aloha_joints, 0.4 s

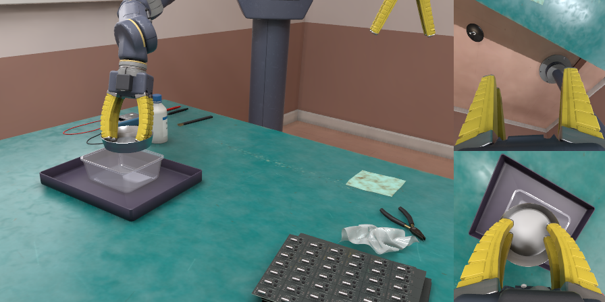R joints 68 31 -69 44 82 -74 48, 834 -431 856, 36 -9 -93, -24 -97 0, 62. L joints 83 43 -74 98 132 -128 88, 610 269 1076, 0 0 -100, -19 -98 0, 110. Camera 1799 -234 1217, -93 4 -37, 3 100 2
[1.455, 0.757, -1.287, 1.706, 2.309, -2.233, 1.533, 1.00, 1.182, 0.543, -1.209, 0.760, 1.423, -1.285, 0.836, 0.57]

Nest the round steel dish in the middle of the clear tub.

[1.455, 0.757, -1.287, 1.705, 2.310, -2.232, 1.533, 1.00, 1.186, 0.529, -1.198, 0.693, 1.415, -1.258, 0.781, 0.59]
